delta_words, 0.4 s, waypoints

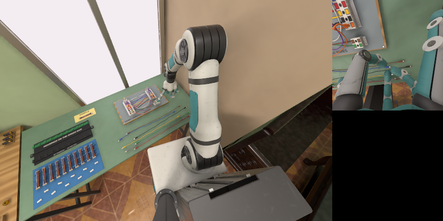R 30 712 588, 0 100 0, 85 0 -53, 16, tips 0 -16 133, 113 -36 129, 9 13 133, -9 13 133, -113 -36 129. Base. Camera 832, 0 85 52, 100 0 0

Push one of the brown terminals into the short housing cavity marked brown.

R right 68 down 47 near 40 cw 23 open 1t500499499i500500500m500500500r500500500l500500500 B500500500
